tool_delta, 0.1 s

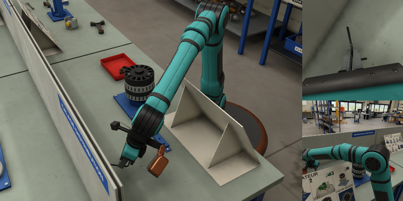R -106 831 714, -41 91 3, 17 5 98, 5. Base. Camera 894, 0 61 79, 100 1 0

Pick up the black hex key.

R525539452510492515495 B500500500
